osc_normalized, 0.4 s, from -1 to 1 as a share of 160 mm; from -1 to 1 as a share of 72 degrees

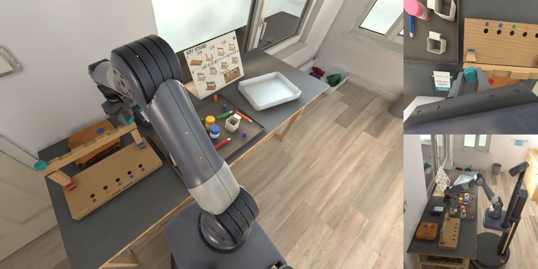R 581 128 233, 0 0 -100, -48 88 0, 30. Base. Camera 5 116 784, 51 -31 -80, -52 -86 0

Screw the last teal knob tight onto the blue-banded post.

[0.005, -0.003, -0.001, 0.000, 0.000, 0.000, 0.19, 0.000, 0.000, 0.000]
